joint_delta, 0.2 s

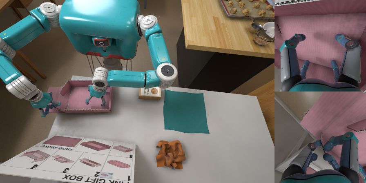R joints 85 48 -65 88 88 -94 -41, 528 -185 809, 0 0 -100, -16 99 0, 6, tips 0 0 123, 19 0 91, 0 20 91, -19 0 91. L joints 85 40 -70 108 -95 72 -131, 429 24 788, 5 -31 -95, -80 55 -23, 100, tips 0 57 123, 57 0 123, 0 -57 123, -57 0 123. Torso joints 278. Base. Camera 726 267 1488, -47 -1 -88, -13 99 5

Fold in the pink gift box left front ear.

R496509503542505498533501t500500500i501500500m500500500r500500500 L487503496504486485497499t500499501i500500500m500500500r499500501 B500500500
